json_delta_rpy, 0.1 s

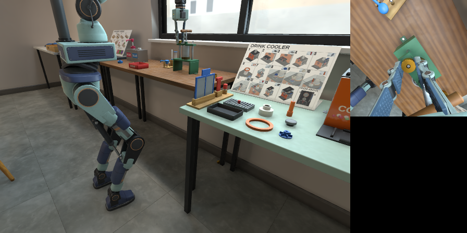R 614 64 996, 0 0 -100, 98 -21 0, 27. Base. Camera -201 -1029 1036, 53 74 -42, 82 -58 0

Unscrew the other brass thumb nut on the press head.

{"arm": {"position": {"x": 0.4, "y": -0.1, "z": 0.1}, "rotation": {"roll": 0.1, "pitch": -0.1, "yaw": 12.0}, "grip": 0.00}}
